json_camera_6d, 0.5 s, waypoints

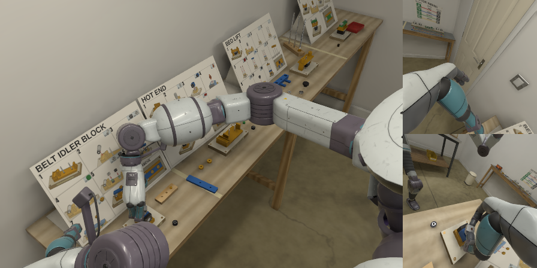R -192 249 1159, 1 74 67, -2 67 -74, 4, tips 24 39 133, 27 72 134, 8 54 87. L -288 221 651, -42 2 91, 74 -56 36, 119, tips 21 14 152, 30 -130 154, 6 -130 154. Base. Camera 1017, 0 -76 -65
{"right": {"position": [-0.192, 0.249, 1.159], "rotation": [1.000, 0.004, -0.026, -0.022, 0.671, -0.741], "gripper": 0.004, "thumb": [0.024, 0.039, 0.133], "index": [0.027, 0.072, 0.134], "middle": [0.008, 0.054, 0.087]}, "left": {"position": [-0.288, 0.221, 0.651], "rotation": [-0.519, -0.826, -0.217, 0.745, -0.562, 0.359], "gripper": 0.119, "thumb": [0.021, 0.014, 0.152], "index": [0.030, -0.130, 0.154], "middle": [0.006, -0.130, 0.154]}, "base": [0.000, 0.000, 0.000]}

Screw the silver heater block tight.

{"right": {"position": [-0.192, 0.247, 1.162], "rotation": [0.666, 0.488, -0.564, -0.746, 0.435, -0.504], "gripper": 0.000, "thumb": [0.025, 0.044, 0.131], "index": [0.028, 0.068, 0.133], "middle": [0.009, 0.054, 0.080]}, "left": {"position": [-0.288, 0.221, 0.651], "rotation": [-0.520, -0.826, -0.217, 0.742, -0.563, 0.364], "gripper": 0.119, "thumb": [0.021, 0.013, 0.152], "index": [0.030, -0.130, 0.154], "middle": [0.006, -0.130, 0.154]}, "base": [0.000, 0.000, 0.000]}
